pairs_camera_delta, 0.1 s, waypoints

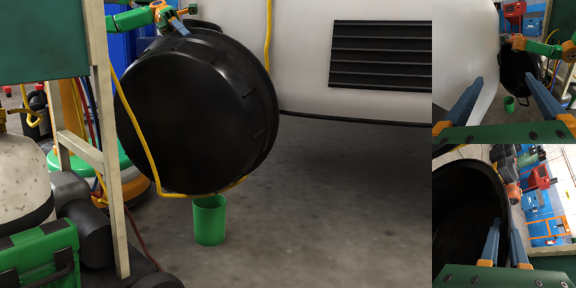R -71 -271 952, 43 55 -72, -30 -66 -69, 14. L -227 -492 1367, 47 47 -75, -88 16 -45, 80. Camera 720, 0 -94 -34

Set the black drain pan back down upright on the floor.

R: position x=+1 y=-4 z=+2 rotation rx=-1.2 ry=-1.3 rz=+0.0 grip=-14 | L: position x=+0 y=+0 z=+0 rotation rx=+0.1 ry=+0.6 rz=-0.1
